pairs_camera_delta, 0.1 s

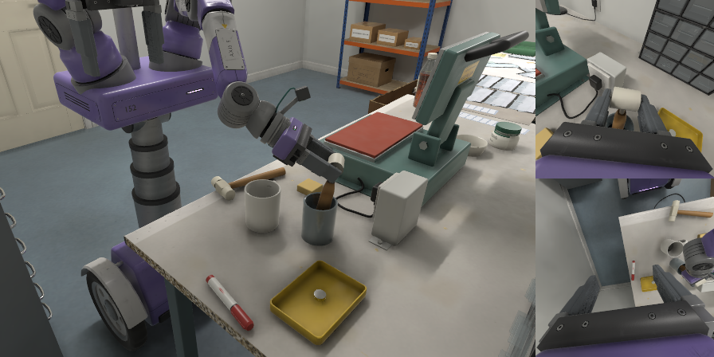R -212 -176 565, -1 86 50, 68 -36 64, 94. L 130 -23 753, 84 53 9, -22 50 -84, 47. Camera 534, 1 -86 -50

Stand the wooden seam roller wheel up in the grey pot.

R: position x=+0 y=+0 z=+0 | L: position x=+1 y=+20 z=+13 rotation rx=+0.0 ry=+0.1 rz=+0.0 grip=-10
